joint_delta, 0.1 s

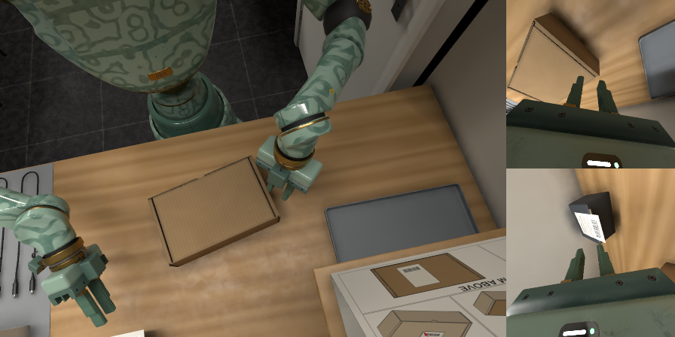R joints 66 49 -83 99 25 -54 14, 629 -243 945, 84 8 -53, -53 19 -82, 24. L joints 58 35 -52 97 97 -108 28, 525 160 950, 17 -24 -96, 81 58 0, 26. Torso joints 356. Base. Camera 681 84 1578, -33 6 -94, 35 94 -6

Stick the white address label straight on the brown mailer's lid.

R495498501498488501504503
